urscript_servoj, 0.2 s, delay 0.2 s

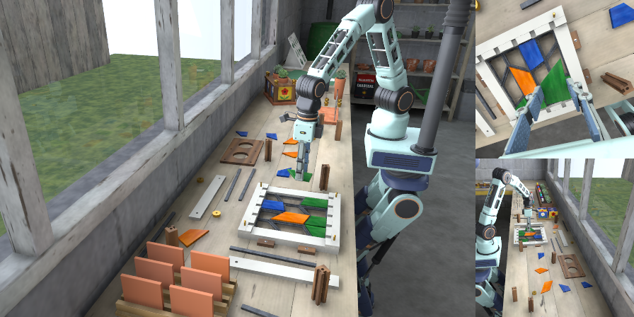R joints -41 24 11 108 -7 48 63, 324 354 146, 1 0 -100, -12 -99 0, 51. Torso joints 385. Base. Camera 257 1455 708, 23 -87 -43, -97 -26 1
servoj([-0.7200, 0.4212, 0.1983, 1.8922, -0.1204, 0.8356, 1.1027])
rq_move(161)
set_torso([0.385])
set_base([0.000, 0.000, 0.0000])

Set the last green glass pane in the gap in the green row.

servoj([-0.8525, 0.5191, 0.2246, 1.9454, -0.1733, 0.6941, 1.1822])
rq_move(170)
